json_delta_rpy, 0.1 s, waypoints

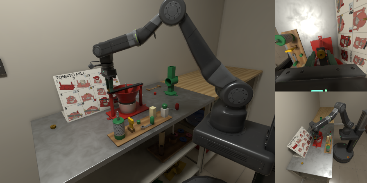R 617 270 191, 0 0 -100, 96 -27 0, 38. Base. Camera -53 730 475, 65 -67 -36, -73 -68 -4

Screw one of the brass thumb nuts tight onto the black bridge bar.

{"arm": {"position": {"x": 0.2, "y": 0.4, "z": 0.2}, "rotation": {"roll": 0.1, "pitch": 0.2, "yaw": 39.0}}, "base": {"forward": -0.1, "left": -0.8, "turn_left": 0.0}}
